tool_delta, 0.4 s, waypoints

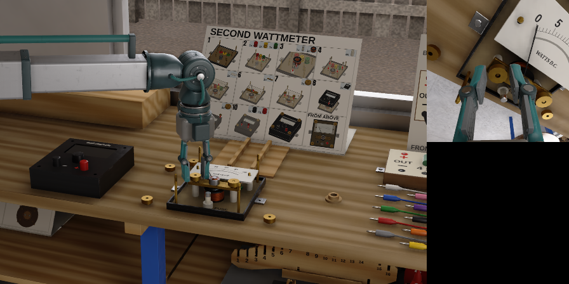R -35 638 1393, 0 100 1, 94 0 34, 30. Base. Camera 702, 0 38 93, 100 -1 0

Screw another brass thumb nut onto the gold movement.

R500500500500500407483
